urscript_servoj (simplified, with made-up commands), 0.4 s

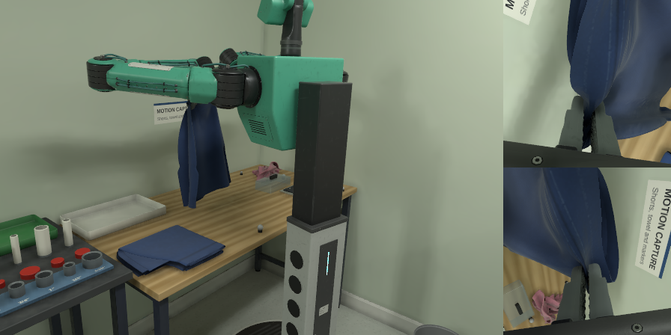R joints 97 13 -82 120 60 -105 -8, 514 34 536, 65 0 -76, 72 33 62, 5. L joints 96 50 -85 144 57 -91 22, 482 161 507, 68 -7 -73, -70 -35 -62, 8. Torso joints 851. Base. Camera -955 930 702, 76 -58 -27, -60 -80 3
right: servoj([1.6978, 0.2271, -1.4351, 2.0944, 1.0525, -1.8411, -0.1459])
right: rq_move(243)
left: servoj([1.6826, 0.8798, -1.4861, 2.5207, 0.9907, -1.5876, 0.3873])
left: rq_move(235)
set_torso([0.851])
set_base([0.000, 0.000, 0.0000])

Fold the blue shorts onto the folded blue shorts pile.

right: servoj([1.7014, 0.2225, -1.4367, 2.0949, 1.0535, -1.8478, -0.1445])
right: rq_move(255)
left: servoj([1.6838, 0.8817, -1.4844, 2.5255, 0.9906, -1.5892, 0.3907])
left: rq_move(243)
set_base([-0.062, 0.028, 0.0331])
